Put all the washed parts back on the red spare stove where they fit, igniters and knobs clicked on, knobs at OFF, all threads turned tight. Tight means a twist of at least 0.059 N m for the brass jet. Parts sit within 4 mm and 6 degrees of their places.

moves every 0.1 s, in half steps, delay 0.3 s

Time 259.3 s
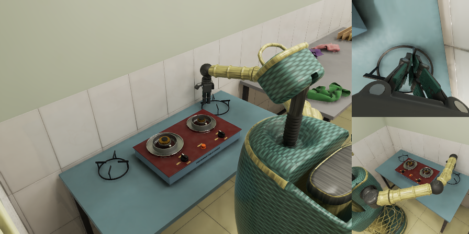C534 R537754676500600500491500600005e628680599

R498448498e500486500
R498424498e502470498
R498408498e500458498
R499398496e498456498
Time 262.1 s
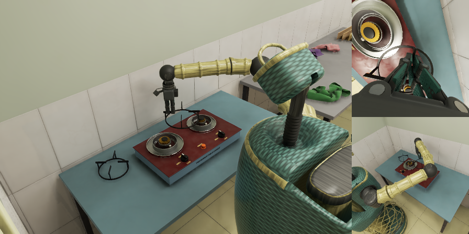C534 R478717589500600500502500600005e600658595

R438506414500502498500e428500478
R447512425500504498500e436502479
R457518439e451506483
R472524459
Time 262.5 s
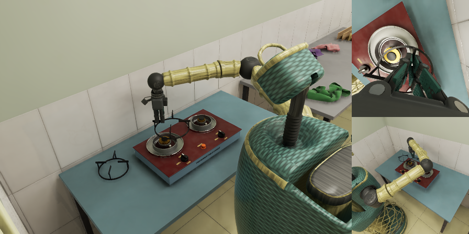C534 R464718569500600500505500600005e585657590

R483528476
R492528489
R499524496
R502514500
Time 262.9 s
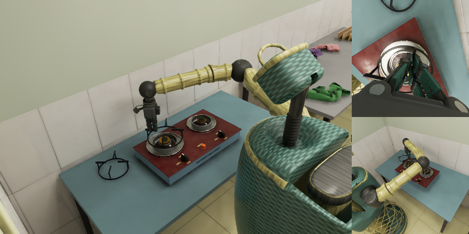C534 R456723558500600501506499600005e573658586

R500506500
R500506500
R500508500
R500506500e500512502
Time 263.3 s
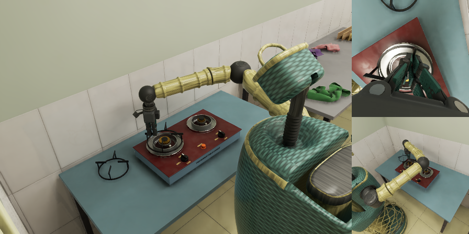C534 R456728557500600500506500600005e572660586

R500504500e502508502
R500504500e500504500
hold
hold
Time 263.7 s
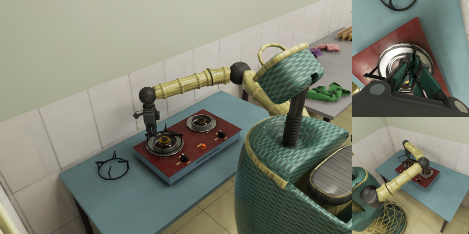C534 R455729557500600500506500600005e572661586

hold
R502498498
hold
hold
hold
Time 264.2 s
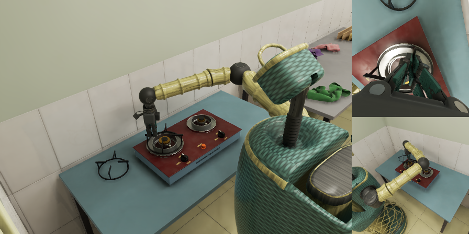C534 R455730557500600500506500600005e572662586

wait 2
R500500500
R498504500
R498506500
R500508500
R502508498
R502508498
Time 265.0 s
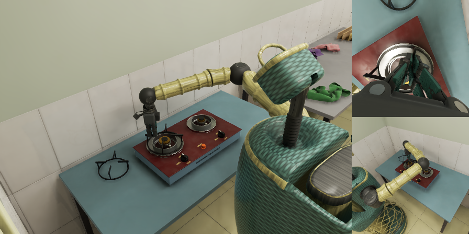C534 R455731557500600500506500600005e572662586

R500506500
R500506500
R500508500
R500508498
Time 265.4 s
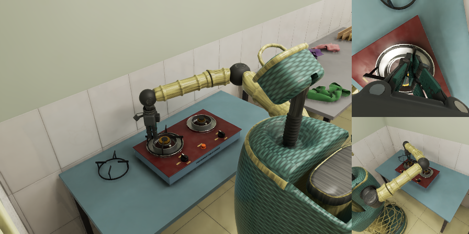C534 R455733557500600500506500600005e571663586

hold
hold
hold
R500500500500500500510
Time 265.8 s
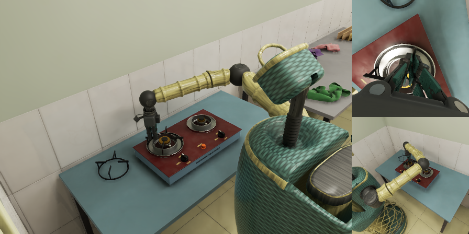C534 R455734557500600500506500600005e571663586

R500500500500500500508
hold
hold
R500498500
hold
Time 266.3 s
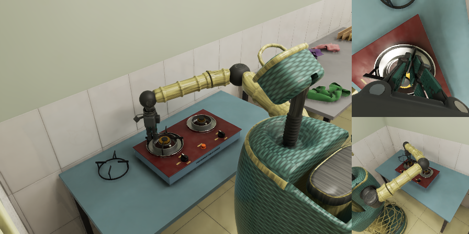C534 R455735557500600500506500600016e571663586

hold
hold
hold
hold
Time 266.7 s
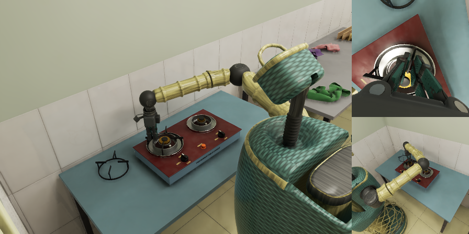C534 R455734557500600500506500600014e571663586

hold
R500500500
R500502500
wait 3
R500494500
R500486500e504498501
R498472498500504500500e502494500
R492464497500508500500
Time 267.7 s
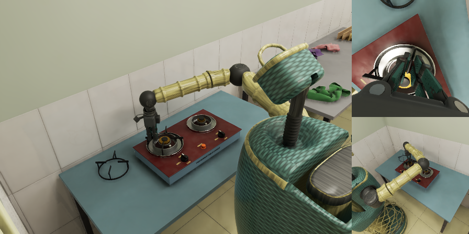C534 R455735557500600500506500600014e571663586

R477460495500518500500
R458464492500532500514
R436484487500548500500e441490470
R419504485500564500500e424506462
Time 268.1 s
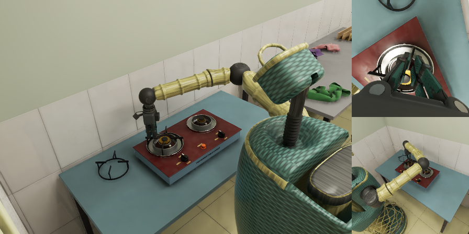C534 R455730557500600500509500600014e571662586

R407524483500574500500e411512452
R399530484500580500500e407518444
R395534482500584502500e402522437
R397536482502584502500e404524431
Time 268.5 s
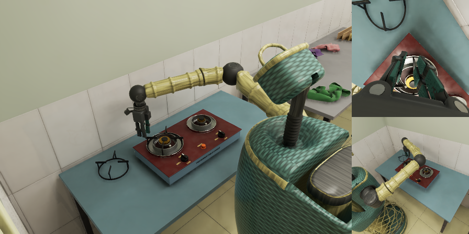C534 R442726554500600500542500591028e559659579

R402538481502578502500e409530428
R411540484500572502500e415532427
R428542488500558502500e430532435
R446544491502544502500e450532448
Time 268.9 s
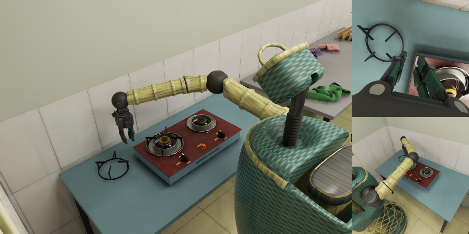C534 R420733551501600500587500550028e539664565

R469538494502526502500e467526468
R486532498502512502500e486520486
R494522501
R498514500
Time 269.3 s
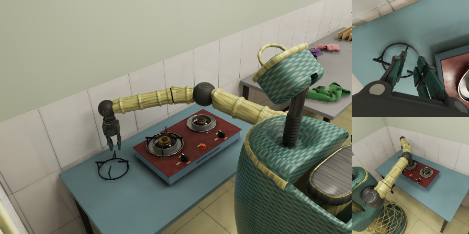C534 R404741547501600499600499508028e524671551

R500506500
R502506500
hold
R500502500
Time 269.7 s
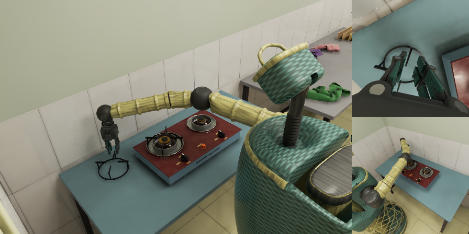C534 R402747547500600500600500503028e521674548

hold
hold
hold
R496508499500502500500
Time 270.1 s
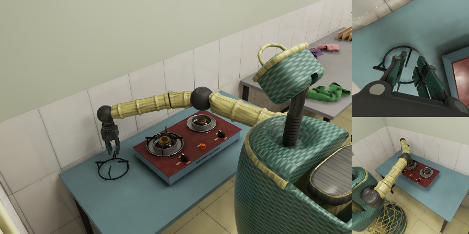C534 R402747547500600500600500503028e522674549

R494516499
R492524499500502500500
R494528501500502500500
R496524501
R498514500
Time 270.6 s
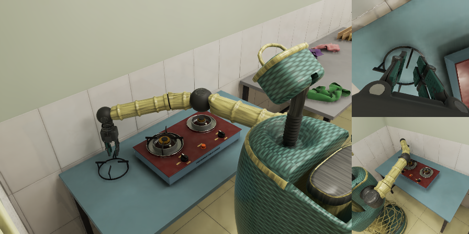C534 R401750547500600500600500502028e521675548

R500506500
hold
R502500500500500500472
hold
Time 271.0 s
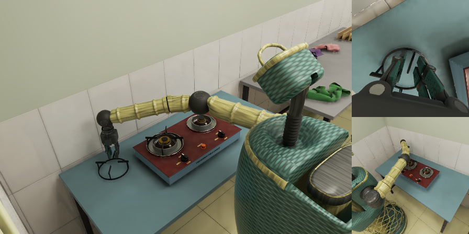C534 R400754547500600500600500501028e519678546

hold
hold
hold
hold
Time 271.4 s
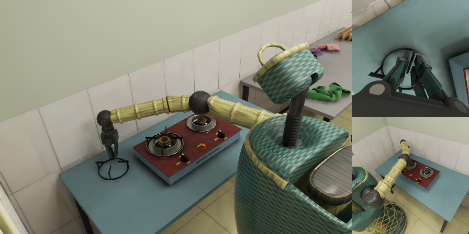C534 R401754547500600500600500501005e519678546

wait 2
R500492498
R500480498
R500456500e505482503
R500432500e505472503
R500410500e504458501
R500400500e504450497
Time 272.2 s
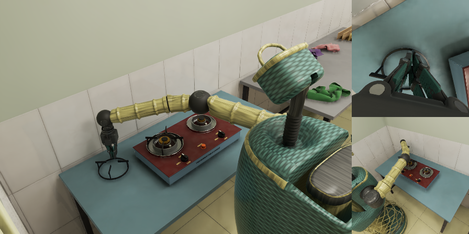C534 R401753547500600500600500501005e520677546

R500394500e505446495
R502398500e503450494
R506400503
R513408506498502500500
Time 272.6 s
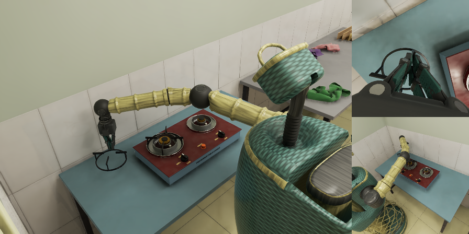C534 R400735547500600501600500501005e521669547

R530430516
R553454529e552470551
R576480542e575478574
R594496550e593486586
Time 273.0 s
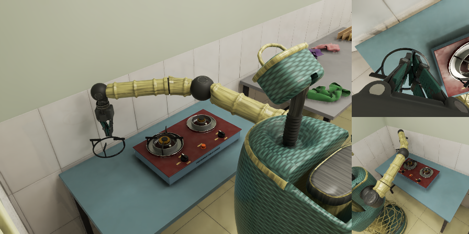C534 R402714548500600500600500501005e522657546

R602504552498502498500e598488583
R600506553e597490573
R600508553498502498500e598498569
R602510552e602502565
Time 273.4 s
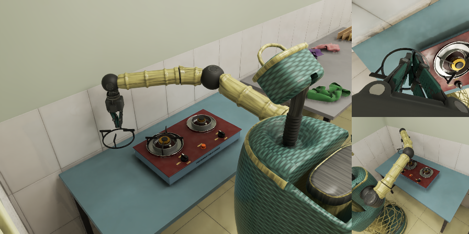C534 R417709556499600501600501500005e537651561

R604510554498502498500e601498557
R604508554e600498551
R602508552500502498500e601498544
R600508553e603504540
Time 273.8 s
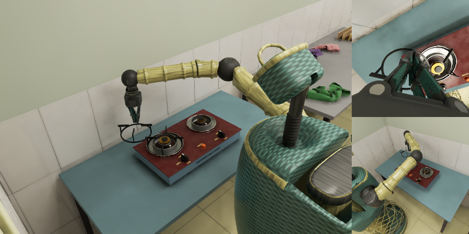C534 R438710568499600500600501499005e558650577

R602508554498502500500e602504536
R602508554498504500500e601502530
R604508554e601506526
R602508552e598512523
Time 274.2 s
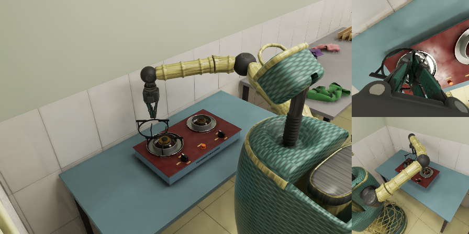C534 R460712580500600501600500498005e580649587

R600508553498502498500e597510517
R602508552e597510513
R600506553500502498500e596512509
R600506551e596512505
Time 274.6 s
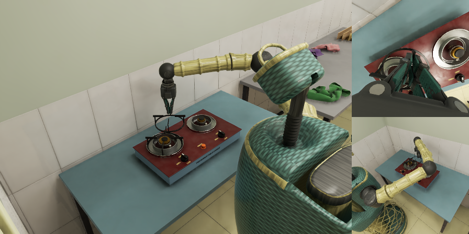C534 R482714592499600500600501496005e602651593

R600506553500502498500e595512501
R598508551e591512498
R585512543498502500500e578512495
R569518535e562516495
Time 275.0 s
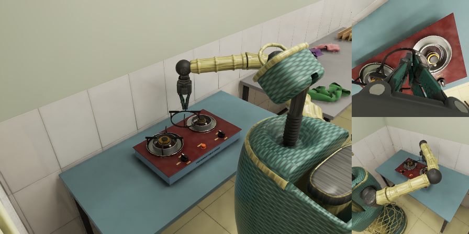C534 R503716604500600500600500495005e623653596

R543526522
R522536511
R508536503
R502532500
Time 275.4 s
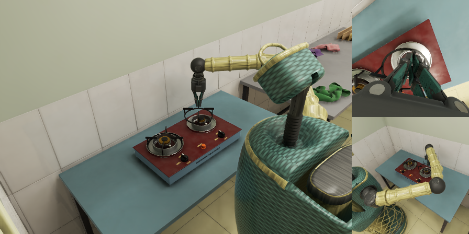C534 R522719614499600500600501494005e641656596

R500520498
R498510498
R498506498
R500508498
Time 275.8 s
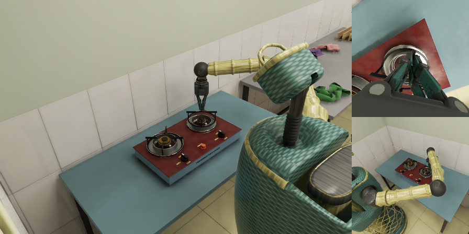C534 R525727616500600500600500494005e643659596

R500508500e498512502
R500504500
R500504498
hold
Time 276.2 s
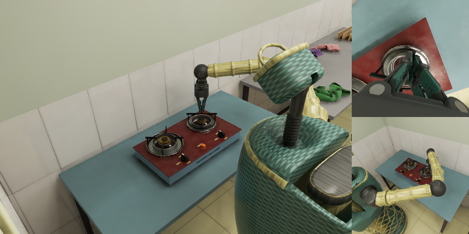C534 R525729616500600500600500494005e643659596

hold
hold
hold
R498500498
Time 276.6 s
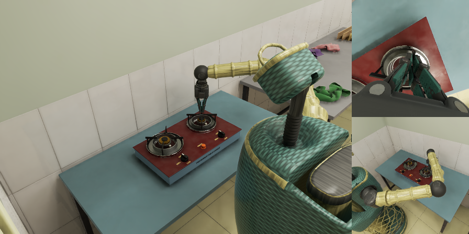C534 R525731616500600500600500494005e643661596

R498502498
R498504498
R498506498
R498508498
R498506498
R500506498
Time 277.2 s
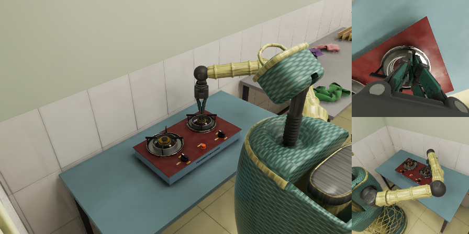C534 R525731616500600500600500494005e643661596

R500506498
R500508500
R500508500
hold
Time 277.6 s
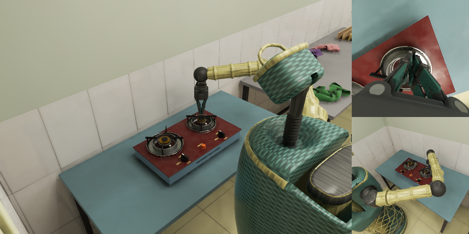C534 R524733616500600500600500494005e643662596

R500502498
hold
hold
R500502500500502500510
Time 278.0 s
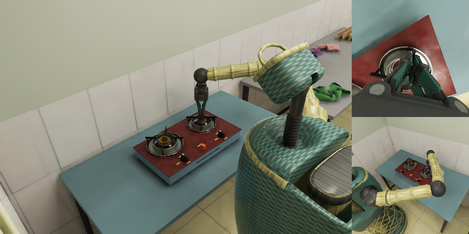C534 R524735616500600500600500494005e642662596

R500500500500500500508
hold
R500498498
hold
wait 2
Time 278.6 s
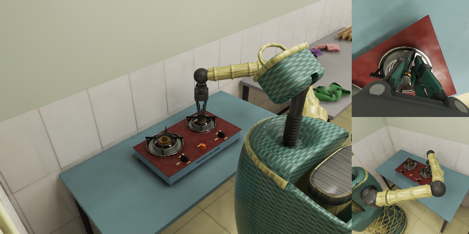C534 R525735616500600500600500494014e643662596

hold
R500494500
R500486498
R498470498
R499454496e500486498
R499436490e503480495
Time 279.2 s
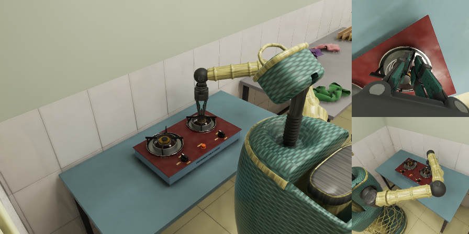C534 R525734616500600500600500494014e643662596

R501426480500500500540e505470493
R501418462500500500540e507470493
R500420443500502498540e507470493
R502428427500500498540
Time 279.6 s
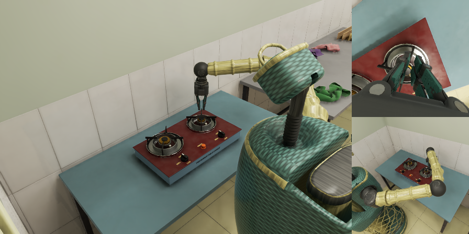C534 R525723614500600500600500494014e643659596

R502432415500500500540
R503436407500500500540e507466489
R503438407498500498520e503470492
R501442409498500498500e499470492
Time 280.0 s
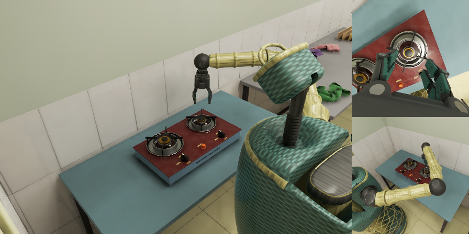C534 R525707601500600500600500493080e645651594

R501446417e497470492
R501456431
R500466445
R500480468
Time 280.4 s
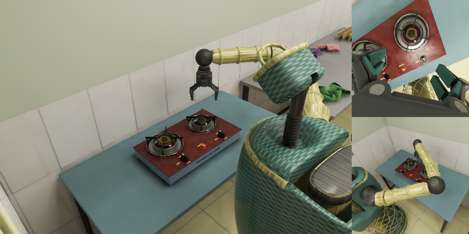C534 R527694582500600501600500493112e646644592

R500490482
hold
hold
hold
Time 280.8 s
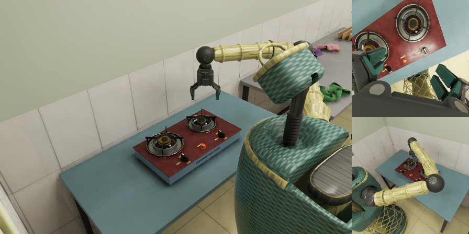C534 R527687572500600500600500493112e646639590

hold
hold
hold
hold
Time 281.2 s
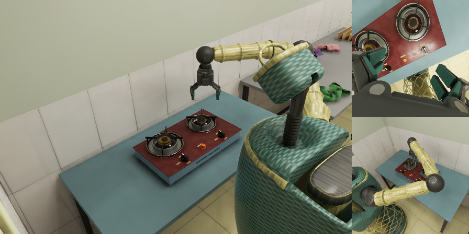C534 R527687572500600500600500493112e645639590

hold
hold
hold
hold
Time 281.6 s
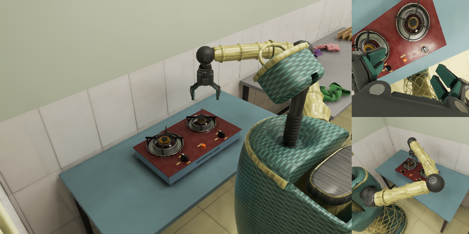C534 R527687572500600500600500493112e645639590

done
